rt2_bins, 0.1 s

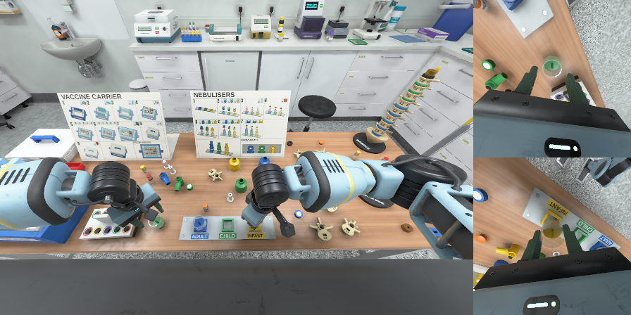R 338 -65 88, 0 3 -100, -73 69 2, 41. L 346 276 83, 0 0 -100, -72 69 0, 56. Base. Head 0 50. Camera 168 0 593, 64 0 -77, 0 -100 0

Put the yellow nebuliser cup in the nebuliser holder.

0 128 128 122 128 128 127 169 128 128 128 128 128 128 125 128 128 128 128 128
